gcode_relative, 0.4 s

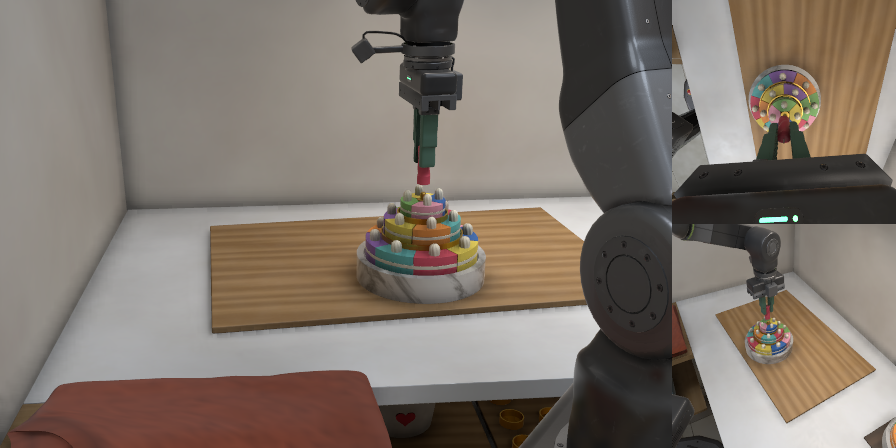R 464 -295 191, 0 0 -100, 73 -68 0, 16. Base. Camera -46 599 462, 56 -76 -34, -80 -59 0

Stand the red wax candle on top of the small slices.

G91 G1 X0.9 Y-2.0 Z-14.2 A0.0 B0.0 C0.0 S0.0
